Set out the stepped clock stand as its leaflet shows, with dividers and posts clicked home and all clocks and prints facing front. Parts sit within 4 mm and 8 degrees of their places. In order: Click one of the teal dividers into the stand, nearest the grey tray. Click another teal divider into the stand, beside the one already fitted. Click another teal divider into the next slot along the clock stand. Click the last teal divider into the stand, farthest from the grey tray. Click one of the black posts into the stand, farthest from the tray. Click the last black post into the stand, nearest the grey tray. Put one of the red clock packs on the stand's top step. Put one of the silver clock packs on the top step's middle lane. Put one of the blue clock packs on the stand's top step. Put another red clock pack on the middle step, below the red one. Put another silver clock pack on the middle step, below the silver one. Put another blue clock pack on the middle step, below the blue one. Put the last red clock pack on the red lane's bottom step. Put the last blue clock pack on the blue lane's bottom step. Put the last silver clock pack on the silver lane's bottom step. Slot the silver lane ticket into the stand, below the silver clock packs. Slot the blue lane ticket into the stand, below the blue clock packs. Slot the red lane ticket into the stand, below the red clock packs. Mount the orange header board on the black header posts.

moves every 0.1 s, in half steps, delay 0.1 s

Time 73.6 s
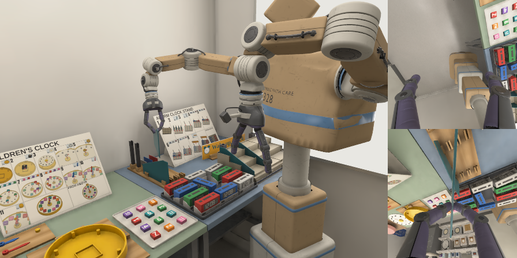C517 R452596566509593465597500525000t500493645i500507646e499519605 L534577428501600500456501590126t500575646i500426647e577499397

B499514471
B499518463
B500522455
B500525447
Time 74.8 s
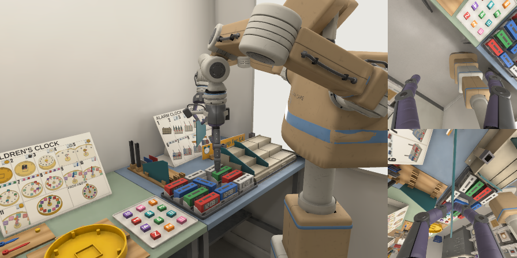C517 R512596597489593465596500471000t500493645i500507646e571519606 L510577437500600500509500600126t500575646i500426647e530499388

B501539419
B501538421
B501536423
B501535427
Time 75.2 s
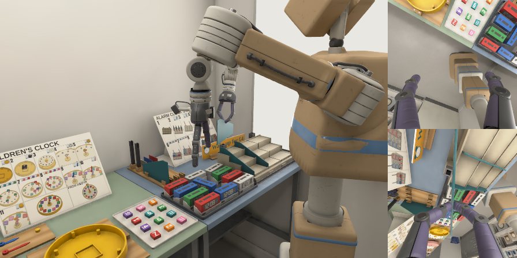C517 R542595599481593469586500448000t500493645i500507646e602519594 L501577444500600499533500595126t500575646i500426647e509499392

B500533431
B500531435
B500528441
B500524449
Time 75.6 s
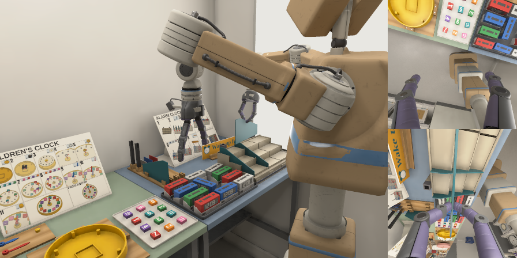C517 R563596596476593472575500434000t500493645i500507646e619519583 L496577451500600499549500587126t500575646i500426647e497499398

B500521455
B500517464
B500514471
B500510480
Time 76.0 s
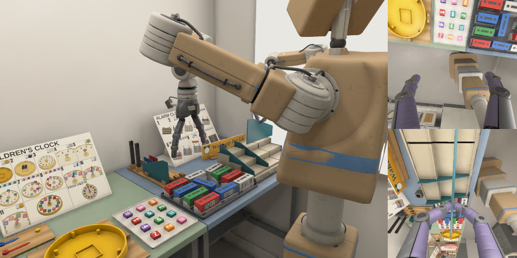C517 R578596592473593476566500425000t500493645i500507646e633519571 L494577457500600499559500580126t500575646i500426647e486499404

B500505490
hold
hold
hold
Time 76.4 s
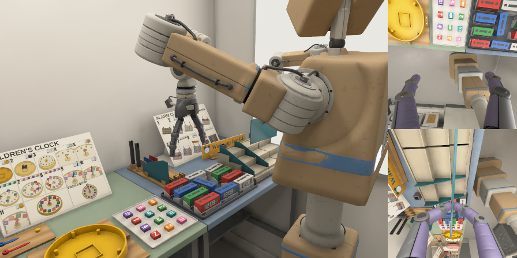C517 R582596591472593477564500423000t500493645i500507646e637519567 L493577458500600499562500579126t500575646i500426647e484499406

hold
hold
R498496502500516500500
R495500510500532502500
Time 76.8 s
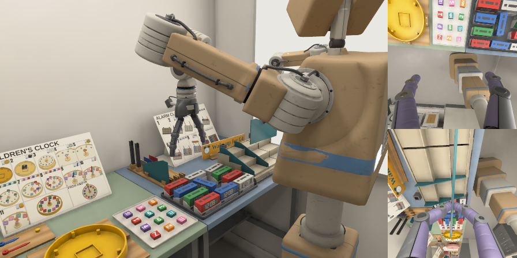C517 R581596591472593477563500423000t500493645i500507646e637519567 L493577458500600500562500579126t500575646i500426647e483499406

R494502517500548502500
R492502521500558502500
R493502523500562502500
R497502526500564504500
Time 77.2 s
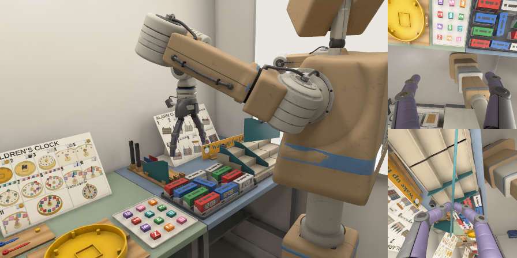C517 R579597597464593488531500405000t500493645i500507646e642522567 L493577458500600499562500579126t500575646i500426647e484499406

R503502530500566504500
R509502531502566502500
R515502532502566502500
R521502530502566504500
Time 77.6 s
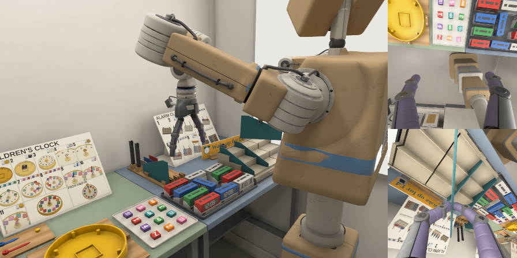C517 R581598605462592509476500403000t500493645i500507646e650526566 L493577458500600499562500579126t500575646i500426647e483499406

R527502529502566504500
R527504527502562502500
R526510523502552500500
R520516516502540500500
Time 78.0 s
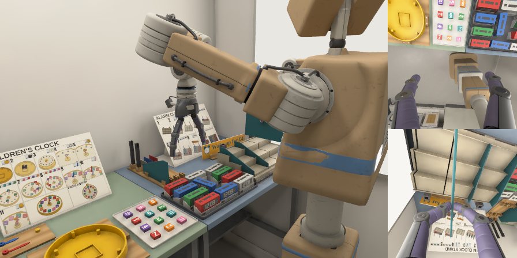C517 R586600612468591526436500423000t500493645i500507646e653528565 L493577458500600500562500579126t500575646i500426647e484499406

R511524509502522500500e494504501
R506526501e494502501
R502516496
hold
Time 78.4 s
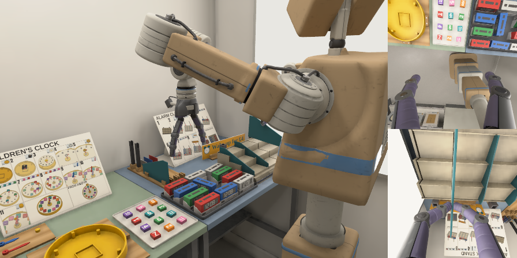C517 R588606614471591530429500430000t500493645i500507646e653528565 L493577458500600499562500579126t500575646i500426647e484499406

hold
hold
hold
hold
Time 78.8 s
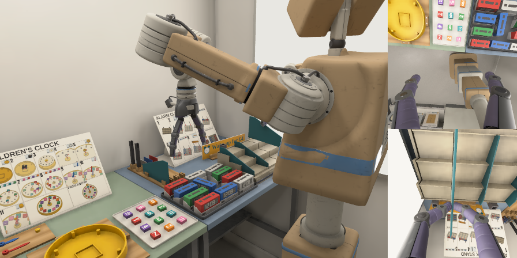C517 R588606614471591530429500430000t500493645i500507646e653528565 L493577458500600499562500579126t500575646i500426647e484499406

hold
hold
hold
R500496498
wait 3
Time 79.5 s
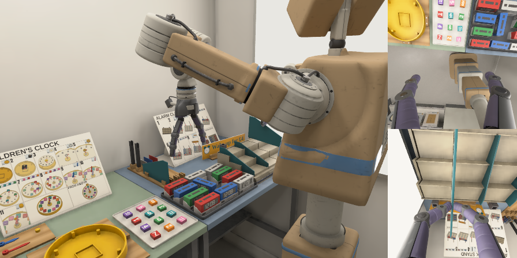C517 R588606614471591530429500430000t500493645i500507646e653528565 L493577458500600499562500579126t500575646i500426647e484499406

R502498496500500502500
R504502496
R504504496500500502500
R504506498502498502500
R504508498502498502500
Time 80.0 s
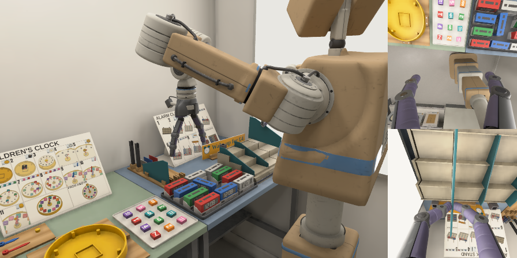C517 R589607615470591530429499429000t500493645i500507646e654529565 L493577458500600499562500579126t500575646i500426647e484499406

R502506496500500502500
R502506496500500502500
R500506496
R500508496
